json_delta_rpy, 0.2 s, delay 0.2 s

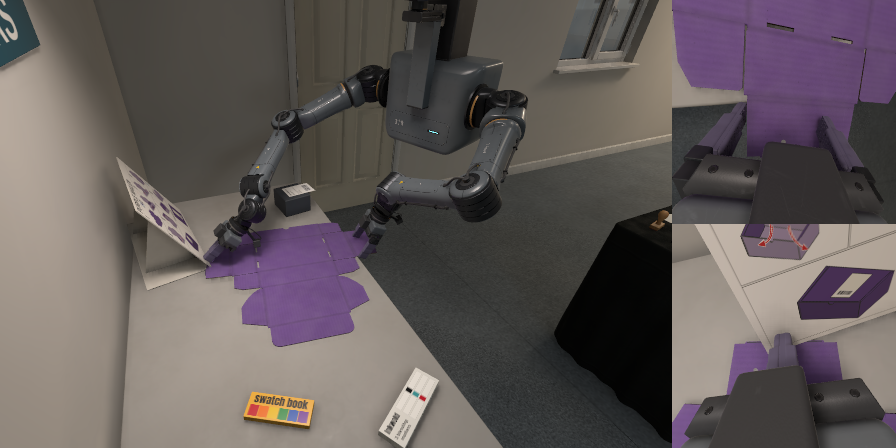R 734 -296 29, 69 -27 -67, -37 -93 0, 0. L 315 -17 17, 26 -33 -91, -57 -81 13, 94. Base. Camera 1089 632 760, -59 -59 -55, -71 70 2

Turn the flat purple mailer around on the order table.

{}
